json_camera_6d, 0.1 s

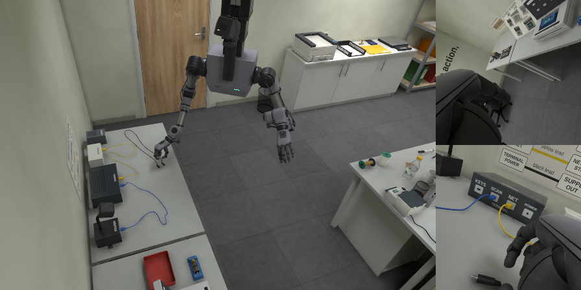R -401 100 2135, -13 93 33, -84 7 -54, 9, tips 16 29 108, 22 63 110, 5 43 74, -11 40 67, -27 38 60. L 363 54 1678, 31 85 42, 26 -50 83, 96, tips 15 12 123, 26 -105 124, 5 -106 125, -16 -106 122, -40 -102 103. Base. Camera 1535, 6 -76 -65
{"right": {"position": [-0.401, 0.100, 2.135], "rotation": [0.524, 0.350, -0.777, -0.842, 0.072, -0.535], "gripper": 0.009, "thumb": [0.016, 0.029, 0.108], "index": [0.022, 0.063, 0.110], "middle": [0.005, 0.043, 0.074], "ring": [-0.011, 0.040, 0.067], "little": [-0.027, 0.038, 0.060]}, "left": {"position": [0.363, 0.054, 1.678], "rotation": [-0.917, 0.144, 0.373, 0.257, -0.503, 0.825], "gripper": 0.096, "thumb": [0.015, 0.012, 0.123], "index": [0.026, -0.105, 0.124], "middle": [0.005, -0.106, 0.125], "ring": [-0.016, -0.106, 0.122], "little": [-0.040, -0.102, 0.103]}, "base": [0.000, 0.000, 0.000]}

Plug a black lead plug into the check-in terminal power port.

{"right": {"position": [-0.407, 0.112, 2.135], "rotation": [0.488, 0.354, -0.798, -0.871, 0.133, -0.473], "gripper": 0.009, "thumb": [0.016, 0.029, 0.108], "index": [0.022, 0.063, 0.110], "middle": [0.005, 0.044, 0.074], "ring": [-0.011, 0.040, 0.067], "little": [-0.027, 0.038, 0.060]}, "left": {"position": [0.363, 0.054, 1.678], "rotation": [-0.917, 0.144, 0.373, 0.257, -0.503, 0.825], "gripper": 0.096, "thumb": [0.015, 0.012, 0.123], "index": [0.026, -0.105, 0.124], "middle": [0.005, -0.106, 0.125], "ring": [-0.016, -0.106, 0.122], "little": [-0.040, -0.102, 0.103]}, "base": [0.000, 0.000, 0.000]}
